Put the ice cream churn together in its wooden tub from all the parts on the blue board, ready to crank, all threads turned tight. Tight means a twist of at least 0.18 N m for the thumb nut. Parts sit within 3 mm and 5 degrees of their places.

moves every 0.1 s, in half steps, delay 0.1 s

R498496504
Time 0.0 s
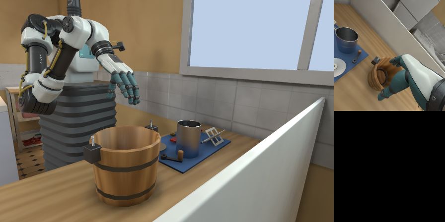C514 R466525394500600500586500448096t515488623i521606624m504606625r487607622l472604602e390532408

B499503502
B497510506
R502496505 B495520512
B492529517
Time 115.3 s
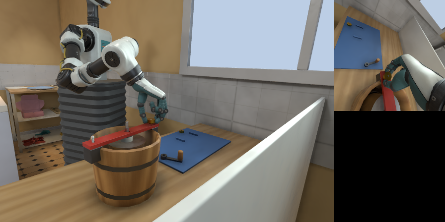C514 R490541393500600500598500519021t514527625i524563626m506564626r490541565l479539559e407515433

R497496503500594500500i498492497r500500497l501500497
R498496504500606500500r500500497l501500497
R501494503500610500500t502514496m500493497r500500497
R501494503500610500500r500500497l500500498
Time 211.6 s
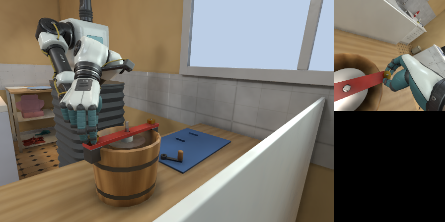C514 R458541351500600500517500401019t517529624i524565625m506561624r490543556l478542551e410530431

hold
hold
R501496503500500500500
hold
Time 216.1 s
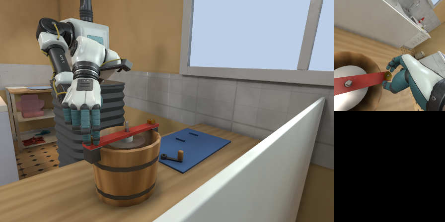C514 R459541351500600500533500406033t516524624i524572625m506572625r490540565l479539559e407530430

R499494502500396500500t499500500i500501500m500500501r500500501l500500501
R499492502500390500500t500509498i500496500m500496499r500500499l500500499
R499492502501388498500t500516496i500494499m500494498r500500497l501500497
R501496503501390498500t500513497i500495499m500495498r500500497l501500497
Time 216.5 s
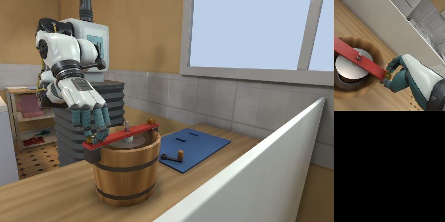C514 R458541351498600500591501458024t517529623i523568625m506567624r490540565l479539558e394526415

R502496501501396498500t497493502i501503501m500503502r500500502l500500502
R504496502501406498500t496491501i500504501m500504502r500500502l500500503
R504498502501418498500t496491501i500504501m500504502r500500502l500500502
R501498503503432499500t499497500i500501500m500501500r500500501l500500501
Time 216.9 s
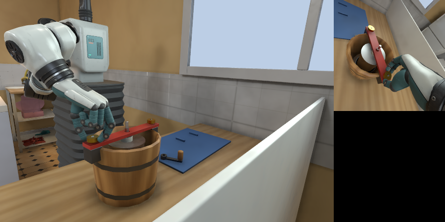C514 R458541351499600499597501525031t515524624i524569625m506569625r490540565l479539559e398514406

R498496504501460498500t501501500
R498494505500486500500r500500501
Rt501502500
R498496504500500500500
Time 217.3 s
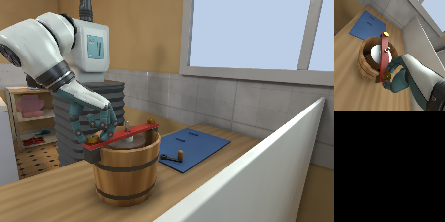C514 R459541351500600500588500548032t515523624i524570625m506570625r490540566l478539560e401509404

hold
hold
Rt500505500i500496500m500495500
hold
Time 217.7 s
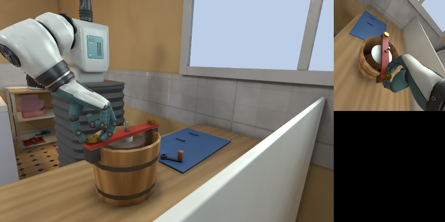C514 R459541351500600500588500548029t515525624i524569625m506569625r490540566l478539560e401509404

R499496502500502500500t500505500i500496500m500495500
Rt500499500i500496500m500495500
R501496503500504500500i500496500m501500500
R500498504499504502500t500506499i500499500m500498499
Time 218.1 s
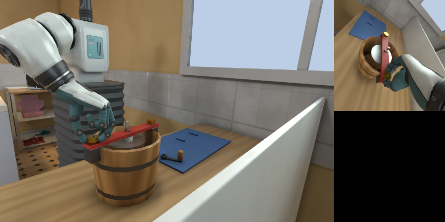C514 R459541351500600500588500547024t515526625i524565625m506564626r490540566l478539560e401509404

R498498504499504502500t501520495i499495498m500493497r500500498l500500498
R498496504500506500500t503530490i498490496m499488495r500500497l501500497
R500496504498506499500t502523492i498491497m499490496r500500497
R500496504498508499500t502522492i498490497m499489495r500500497l501501497
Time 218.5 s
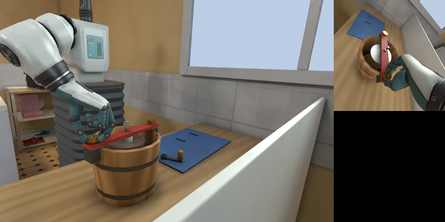C514 R458541351500600500590500544020t515529624i524564625m506564625r490540563l479539557e400510405

R502496505500510500500r500500497
R501496503500512500500t503524492i499489497m500488496r500500497l500500498
R501496503500514500500t503523492m500489496r500500497l500500498
R501494503500516500500t503527490i498489496m500488495l500500498
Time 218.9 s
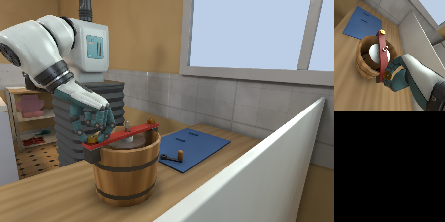C514 R458541351500600500593500537020t515529624i524564625m506563625r490540560l479540555e399512405

R501496503500522500500t503522493i498491497m500490496r500501497l500501498
R501496503498528499500t503524492m500489496l500501498
R501496503498530499500t504527490i498489497m499488495
R501496503500532500500t504530488i498488496m499487494r500501499l500501499
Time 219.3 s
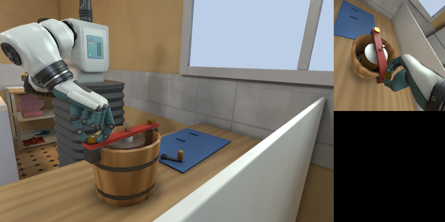C514 R458541351500600500598500522020t514529624i524563625m506563625r490541557l478541552e396516407

R501496503500532500500t505531488i498487496m499486494
R501496503500532500500r499501499
R501496503498532499500r499501499
R501496503500532500500
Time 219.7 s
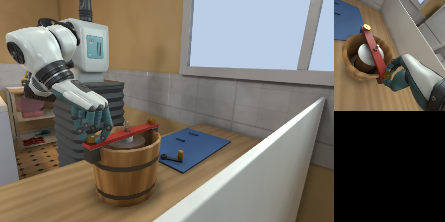C514 R458541351500600500600500497019t515529624i524563625m505563625r490542556l478542551e393522410

R501496503500532500500
R501496503500532500500
R501496503498532499500
R501496503500532500500
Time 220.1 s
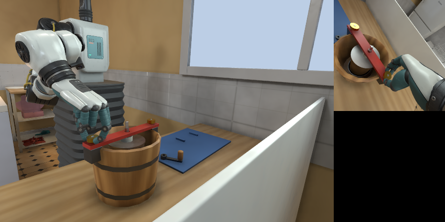C514 R458541351500600500597500475019t515529624i524563625m505562625r490542556l478542551e392525414

R501496503499532502500
R501496503499532502500
R503496503498532499500i497486495r500501500
R501496503500530500500
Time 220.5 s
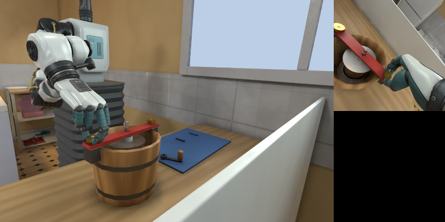C514 R458541351500600500590500456019t515529624i524563625m505562625r490542556l478542551e394527417

R501496503500530500500
R502496501499532502500
R502496501499534502500
R501496503499532502500
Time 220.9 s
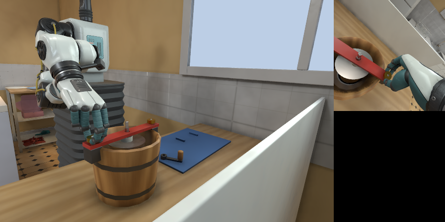C514 R458541351500600500578500438019t514529624i524563625m505562625r490543556l478542551e396530420

R501496503498532499500
R502496501498532499500
R502496501500532500500
R500496500499532502500
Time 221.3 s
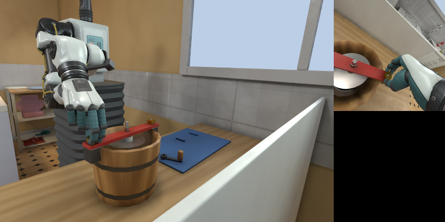C514 R458541351500600500563500422019t513529624i523563625m505563625r490543556l478542551e400531425

R500496500499534502500
R500496500499534502500t508531488
R500496500500528500500
R499496502500520500500t510531488
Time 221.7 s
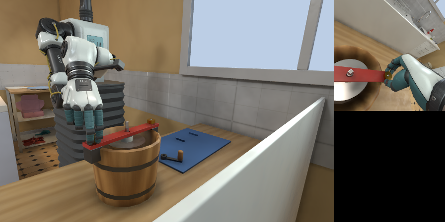C514 R459541351500600500544500410019t511529624i523562625m505563625r490543556l478542551e404531428

R499496502499514502500
R500496500499512502500
R499496502500510500500
R499496502500512500500
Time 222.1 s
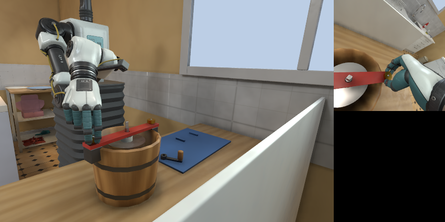C514 R459541351500600500535500406019t512529624i524562625m505563625r490543556l478542551e406530429

R499496502500512500500t511531487
R499496502499512502500
R499496502499512502500
R499496502500512500500
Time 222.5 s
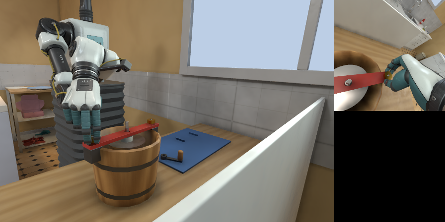C514 R459541351500600500528500404019t512529624i524562625m505563625r490543556l478542551e408530430

R499496502500512500500
R500496500500512500500
R500496500500512500500
R499496502500512500500t512531487
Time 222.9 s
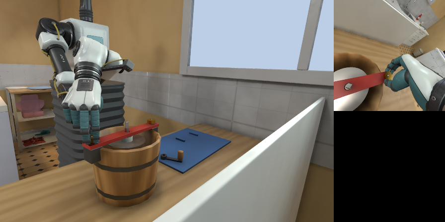C514 R459541351500600500521500402019t512529624i524562625m505563625r490543556l478542551e409530431

R499496502499512502500
R499496502499512502500
R499496502498512499500
R499496502498512499500
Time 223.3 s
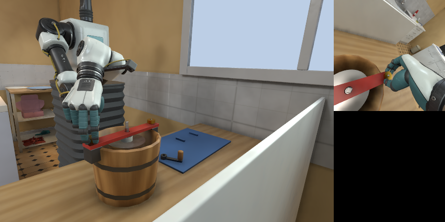C514 R459541351500600500513500401019t514529624i524562625m506563625r490543556l478542551e411529432

R497496501500512500500
R499496502500498500500
hold
hold
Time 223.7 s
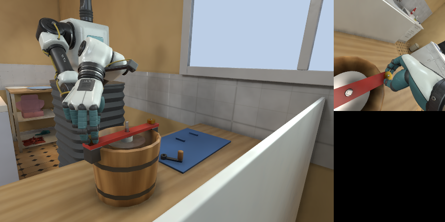C514 R459541351500600499512499401019t514529624i524562625m506563625r490543556l478542551e411529432

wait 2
Rt508525491i498489496m500488495
R499494502t503510498i499496499m500495499
Rt500499500i500501500m500501500
Rt500497500i500503500m500503500
R500486504t501496500i500505500m500505500
R500478504500502500500t501491499i500512500m500510499r500500503l500500502
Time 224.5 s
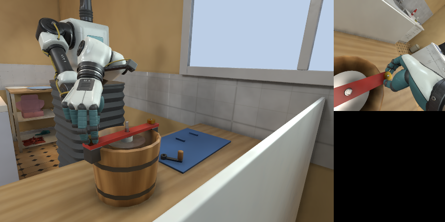C514 R459541351500600499512499401023t514526625i524564625m506565626r490543556l478542551e411529432

R500468504498506499500t501492500i500510501m500508500r500500504l500499503
R497468503497514497500t500496500i500505500r500499504
R494472499496528494500r500497505l501498505
R490480498494540493500t500501500m501500500l501499503
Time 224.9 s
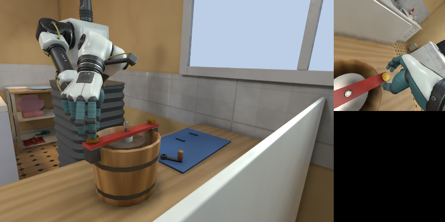C514 R458536351501600498508498400041t515518624i524575625m506574625r490543560l478541554e413528431

R488486497491546491500r500498503l500500503
R486488496491548491500r500500502l500500502
R485490495491550491500r500500502
R485490493492550490500
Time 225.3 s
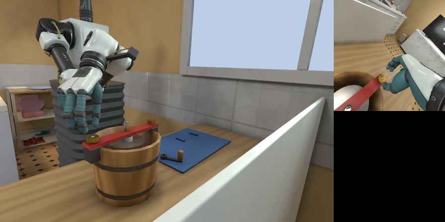C514 R456533350506600492477494403040t515519624i524574625m507574625r490540564l478540558e415526432

R485490495493550490500r500500501l501500501
R482488496495552491500
R483488499499552493500
R482488501502550495500
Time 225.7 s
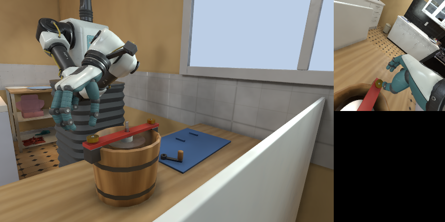C514 R453532348508599485444492418040t515519624i524574625m507574625r490540566l479540559e418524431

R483486503506546496500
R484486506509538495500
R489486506508528497500
R490490507505520498500
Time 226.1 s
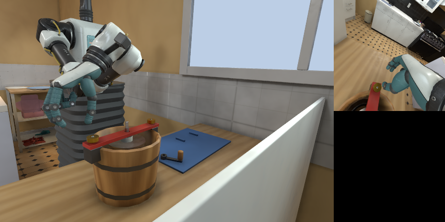C514 R450530348507599486420497440040t515519624i524574625m507574625r490540566l479540559e421518427

R496492505503510499500
hold
hold
hold
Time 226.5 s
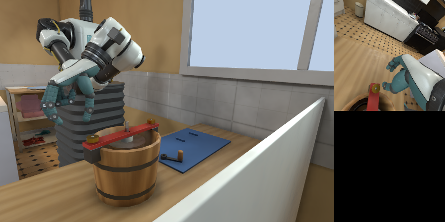C514 R449529348507599488415500447040t515519624i524574625m507574625r490540566l479540559e421515425

B499502504
R498496504 B494508515
R499496506500500500500 B488516531
B482524546
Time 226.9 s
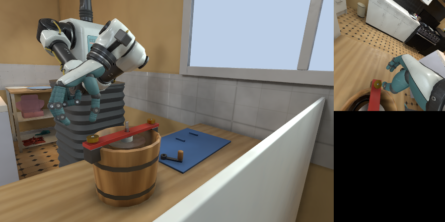C514 R456530354508599489418500443040t515519624i524574625m507574625r490540566l479540559e425516431

B477530558
B475532565
B474533568
B474533565
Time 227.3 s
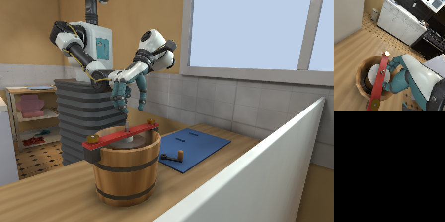C514 R481529383510599490428500430040t515519624i524574625m507574625r490540566l479540559e436516448

B477529558
B481524549
B487516533
B493509518
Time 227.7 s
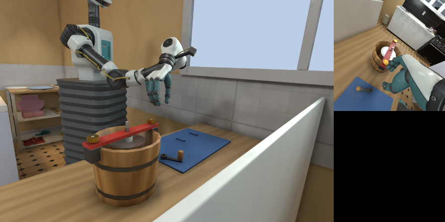C514 R500529413511599491441499419040t515519624i524574625m507574625r490540566l479540559e446515472

hold
hold
hold
hold
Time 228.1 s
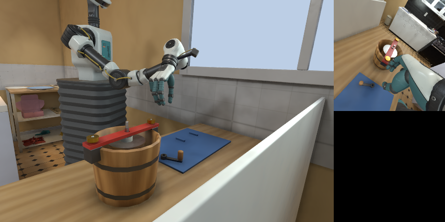C514 R502530415511599492442500418040t515519624i524574625m507574625r490540566l479540559e447515476

hold
hold
hold
hold
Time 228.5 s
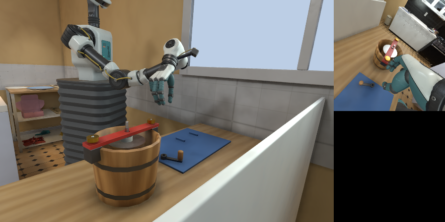C514 R502529416511599492442500418040t515519624i524574625m507574625r490540566l479540559e447515476

hold
hold
R498498504
R498506504
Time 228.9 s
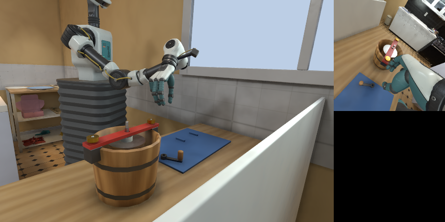C514 R502529416511599492442500418040t515519624i524574625m507574625r490540566l479540559e447515476

R498520504
R499538502
R501552503500498500500
R501564503
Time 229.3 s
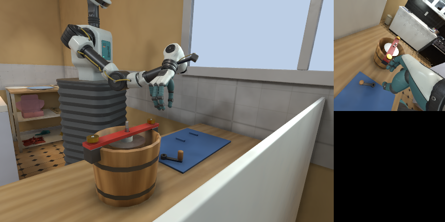C514 R502537416511599492443500418040t515519624i524574625m507574625r490540566l479540559e445518477

R498570504
R498574504
R498574504
R499574502
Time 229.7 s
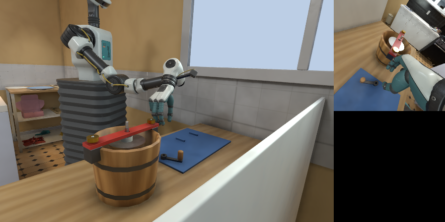C514 R502552416511599492443500418040t515519624i524574625m507574625r490540566l479540559e442522478

R499572502
R499572502
R497572501
R497572503
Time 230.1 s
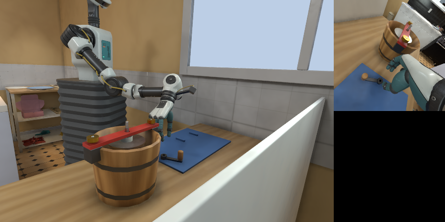C514 R502566416511599492443500418040t515519624i524574625m507574625r490540566l479540559e440524479

R497570503
R498560504
R499546502
R499532502
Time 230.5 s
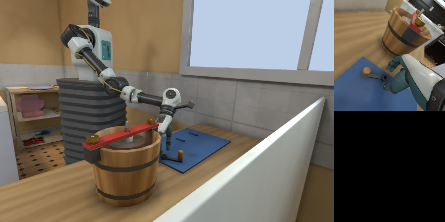C514 R502581416511599492443500418040t515519624i524574625m507574625r490540566l479540559e440524479

R499520502
R499508502
hold
hold
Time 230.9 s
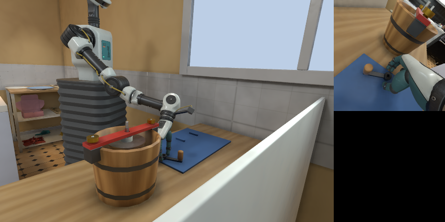C514 R502584416511599492443500418040t515519624i524574625m507574625r490540566l479540559e441524478

hold
Rt500505500i500496500m500495500
hold
Rt500505500i500496500m500495500
Rt500504500i500496500m500495500
Rt500504500m500495500
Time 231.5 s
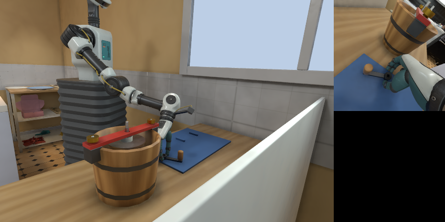C514 R502584416511599492443500418031t515524624i524570625m507569625r490540566l479540559e441524478

Rt500504500i500496500m500494500
Rt500504500i500496500m500494500
Rt500504500i500496500m500494500
Rt500499500i500496500m500500499
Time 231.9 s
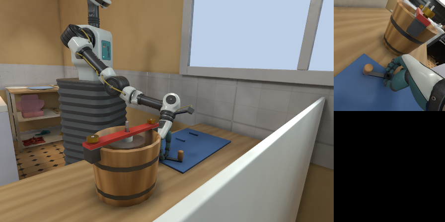C514 R502584416511599492443500418022t515527624i524565625m507563626r490540566l479540559e441524478

Ri500496500
Ri500496500
Ri500496500
Ri500496500
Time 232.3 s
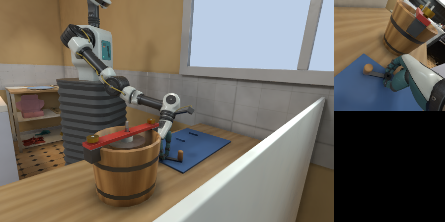C514 R502584416511599492443500418021t515526625i524560625m507563625r490540566l479540559e441524478

Rt500506499i499499500m499499500
Rt501513497i499497499m499496499r500501498l500500498
Rt501514496i499497498m500495498r500500497
R498490504t501514496i499494497m500494497r500500497l501500497
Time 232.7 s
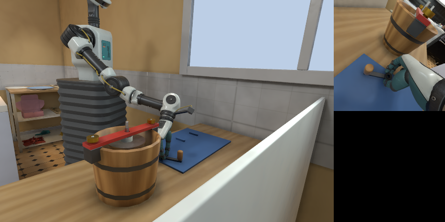C514 R502584416511599492443500418018t515529624i524559626m506563625r490540565l479540559e441524478

R498480504t501515496i499492497m500492497r500500497
R500468504500496500500t501515496m499491497r500500497l501500498
R502456505497488501500r500500497l500500498
R508444510497476503500t502517495r500500497l500500498
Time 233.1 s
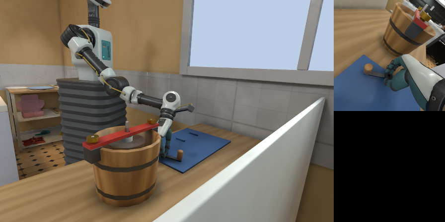C514 R502581416511599492444500417016t515530624i524559625m506563625r490540562l479540556e440525479

R512434517496462505500t502520494i498491497m500490496l500500498
R515424516496452505500t502522492i497490496m500489495r500501497l500501498
R513418510496448505500t502523492i497489496l500501498
R510416502497446503500
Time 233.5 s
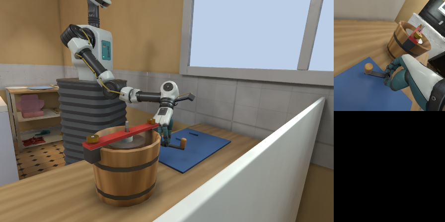C514 R505569418510599492465497406015t515530624i524559625m506563625r490540558l479540553e436529482

R505418494499444502500r500501499l500501499
R499420482501444503500
R495422473504446502500
R489426466504446502500r499501499
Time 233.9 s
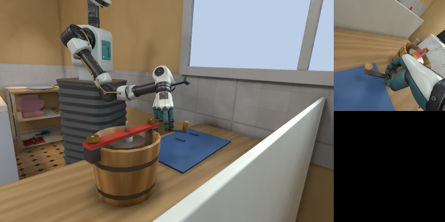C514 R506553417511599496503495400015t515530624i523558625m506562625r490541557l478541552e432532480

R483428459504446500500
R479434455504446500500
R474438451504446500500
R471446447504446502500
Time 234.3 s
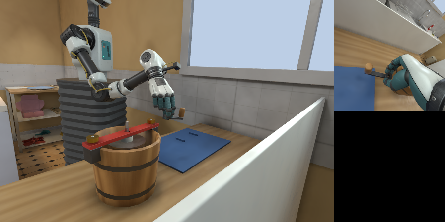C514 R503540409510599503540498408015t515530624i523558625m506562624r490542556l478542551e427530466

R468452446504448502500
R466460445504448502500
R461466445504450500500
R458474443504450500500
